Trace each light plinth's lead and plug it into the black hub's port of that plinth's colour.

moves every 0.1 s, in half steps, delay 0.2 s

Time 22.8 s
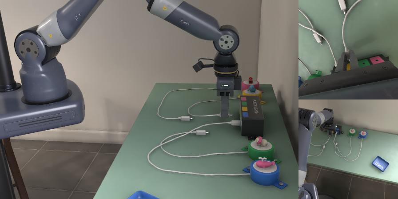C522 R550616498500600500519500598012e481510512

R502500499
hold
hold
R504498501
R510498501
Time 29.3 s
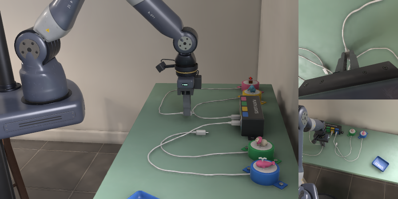C522 R524614511500600500517500599012e467492519

R588478527
R591502524500502500500
R588514519
R571528506500502500500
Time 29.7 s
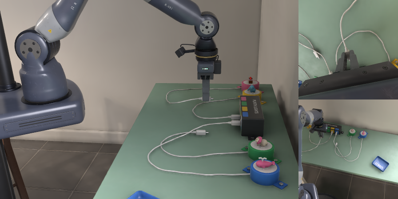C522 R542608517499600500518500598012e474498522

R553534495
R535528493
R520518495
R509508498
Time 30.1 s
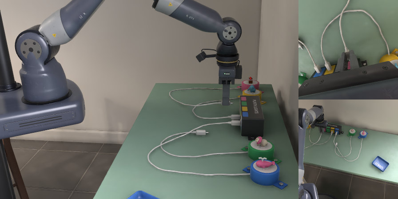C522 R555615517499600500518500598012e483510522

hold
hold
hold
R502498499
R509498498
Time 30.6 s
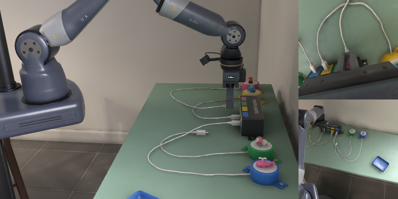C522 R556616517499600500518500598012e484512522

R513498499
R513498497501500498500
R516498496
R518498496499500496500
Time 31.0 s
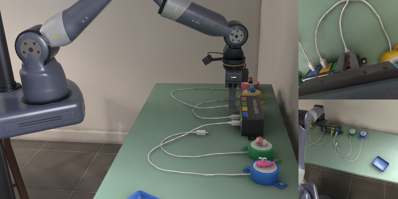C522 R558616517499600500518500598012e485514521

R519496497
R522496495500500494500
R522496495500500494500
hold
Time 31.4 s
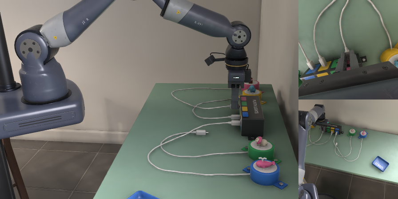C522 R560616516499600500519500598012e486516521

R513496497
R504496499499500496500
R500496500501500498500
R496496501
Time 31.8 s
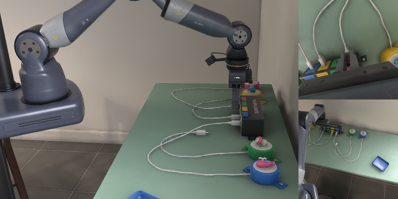C522 R560616516500600500519500598012e486516521

R494496500
R494496500500500500500
hold
hold
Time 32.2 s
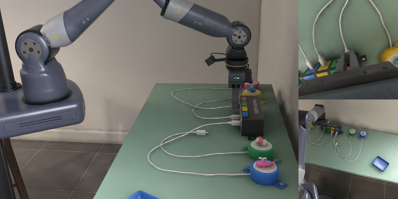C522 R560616516500600500519500598012e486515521

R498498499500500500500
hold
hold
hold
R498498499
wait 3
R498498499500500500520
R496496501
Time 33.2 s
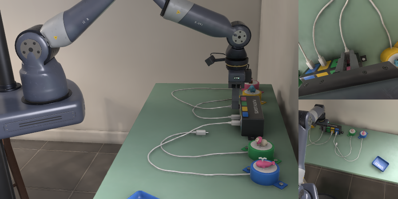C522 R560616516500600500519500598012e486515521

hold
hold
hold
hold
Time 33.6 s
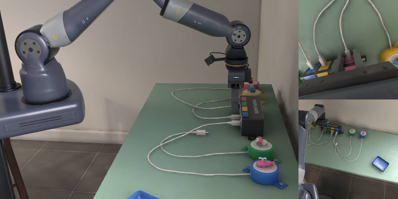C522 R560616516500600500519500598032e486515521

hold
hold
R500498500
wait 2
R496494499
R493480496
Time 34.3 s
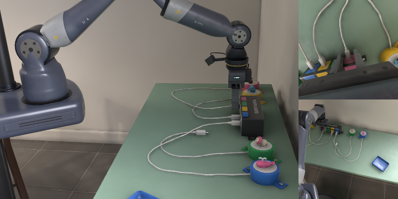C522 R560616516500600500519500598032e486515521

R484464490
R464456470
R445460448
R432474435
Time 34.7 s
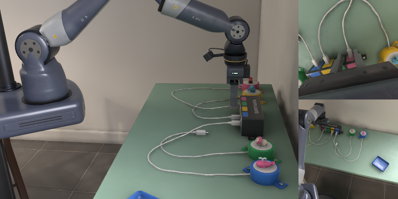C522 R556610513500600500519500598032e482509520

R429490432500498500500
R427500431
R429506432
R436510438499498502500
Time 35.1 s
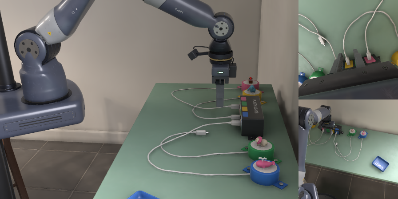C522 R542607498500600500518500598032e473499513

R442510447
R456508462
R472506474
R485504488
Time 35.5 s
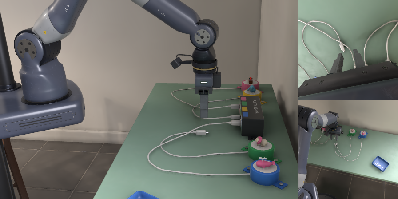C522 R530609487500600500517500599032e468496507

R495500497
hold
R500498500
R500500500500500500487
R510508494
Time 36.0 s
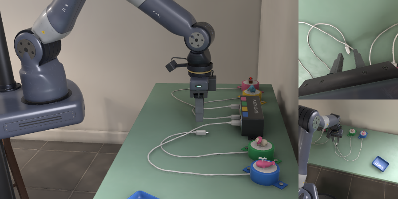C522 R528610485499600500517500599032e467495506

R520520489501500498500
R523530490
R522536495
R513536499
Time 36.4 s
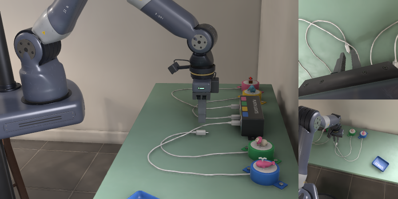C522 R531613484500600500517500599019e471499504

R502532501
R491522502
R485512502
R481504503
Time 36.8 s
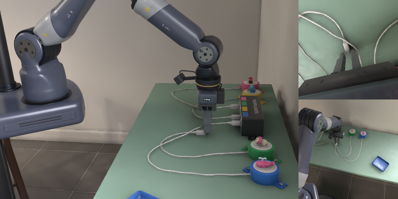C522 R533621483500600500517500599019e474504503

R481500503
R483500502
R489498501
R493498502
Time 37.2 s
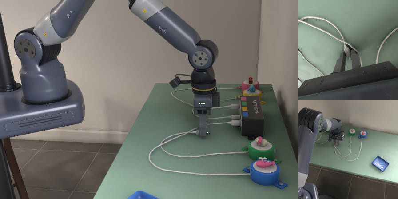C522 R530621484500600500517500599019e473502503

hold
hold
R500498500500500500481
hold
